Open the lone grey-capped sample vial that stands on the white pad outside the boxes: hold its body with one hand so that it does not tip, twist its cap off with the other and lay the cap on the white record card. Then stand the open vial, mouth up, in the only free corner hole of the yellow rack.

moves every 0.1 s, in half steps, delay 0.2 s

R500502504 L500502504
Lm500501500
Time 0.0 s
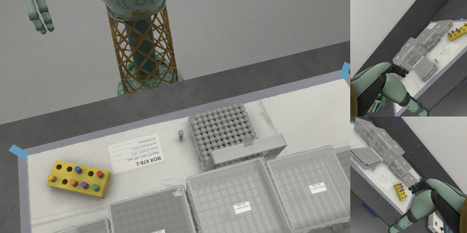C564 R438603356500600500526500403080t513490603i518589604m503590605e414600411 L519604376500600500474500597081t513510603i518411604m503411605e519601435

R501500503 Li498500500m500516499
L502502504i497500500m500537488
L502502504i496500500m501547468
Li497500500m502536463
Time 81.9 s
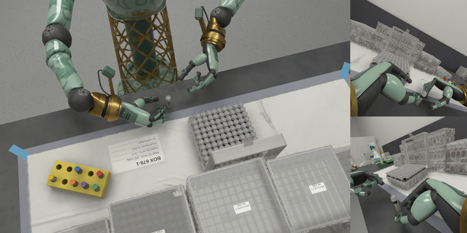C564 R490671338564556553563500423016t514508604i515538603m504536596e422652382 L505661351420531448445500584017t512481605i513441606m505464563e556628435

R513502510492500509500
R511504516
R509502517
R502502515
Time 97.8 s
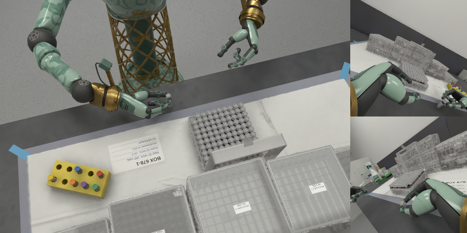C564 R492666342582531548550500414001t511528605i514548605m505537557e408659384 L531655364420531448445500584017t512481605i513441606m505464563e565632459

R498500503509500505500
R498500503510500506500
R498500503510500506500
R498502503
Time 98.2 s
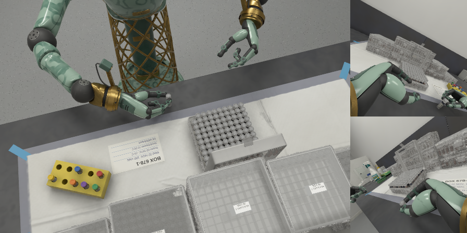C564 R492666342582531549550504414001t511528605i514548605m505537557e409658383 L531655364420531448445500584017t512481605i513441606m505464563e565632459

R498502503
hold
R496502502
hold
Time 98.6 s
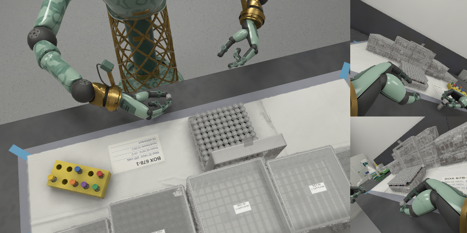C564 R492667343581531550550509414001t511528605i514548605m505537557e409656383 L531655364420531448445500584017t512481605i513441606m505464563e565632459

hold
hold
Rt501503499i500497499
Rt500499500i500499500
Rt500499500i500502500
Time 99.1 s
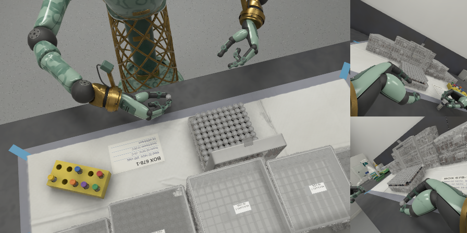C564 R492667342581531550550509414001t511528605i514548605m505537557e409657383 L531655364420531448445500584017t512481605i513441606m505464563e565632459

Rt500498500i500503500
Rt500497500i500504500
Rt501492500i500508500m500500501
Ri499508500m500499503
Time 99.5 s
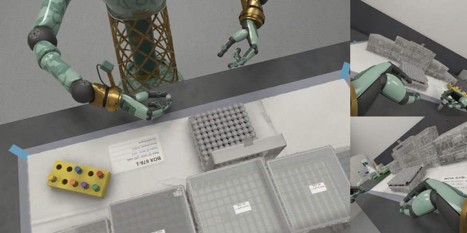C564 R492667342581531550550509414004t511527605i514550605m505537557e409657383 L531655364420531448445500584017t512481605i513441606m505464563e565632459

Rm500499503
Rm500499503
Rm500500502
hold
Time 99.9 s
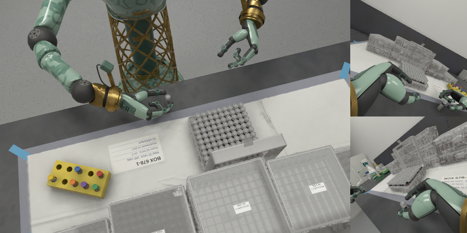C564 R492667342581531550550509414015t512520605i513558605m505536560e409657383 L531655364420531448445500584017t512481605i513441606m505464563e565632459

Rm500501501
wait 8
R488502497 L482502499502498497500
R479506492499498502500 L466506491504496493500
R481508493493496508500 L449510484509494489500
